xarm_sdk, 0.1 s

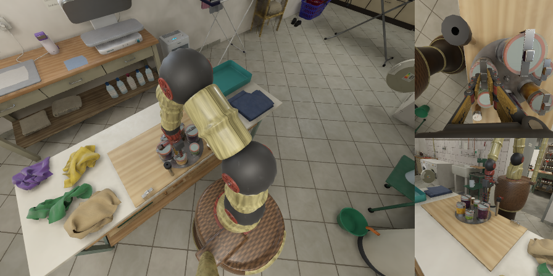R 470 30 134, 0 0 -100, 100 3 0, 17. Camera 33 151 1003, 42 -31 -85, -59 -80 0
arm.set_servo_cartesian([469.7, 30.0, 134.0, 179.8, 0.1, 92.0])
arm.set_gripper_position(109)

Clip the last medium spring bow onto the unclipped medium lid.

arm.set_servo_cartesian([469.4, 30.2, 134.5, 179.9, 0.1, 92.0])
arm.set_gripper_position(207)
